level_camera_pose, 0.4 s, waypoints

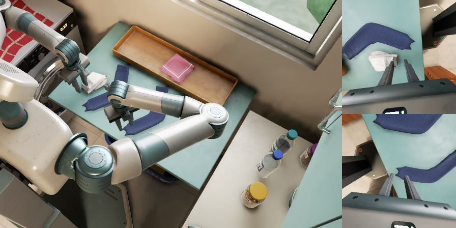R -128 1276 616, 2 100 0, 87 -2 49, 39. L -334 1287 807, 2 100 2, -55 3 -83, 36. Base. Camera 2205, 4 88 47, 100 -5 0
R468819404502600500587498549039 L416822452502600502445503417036 B500500500

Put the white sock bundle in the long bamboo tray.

L416820452501600500450500413036
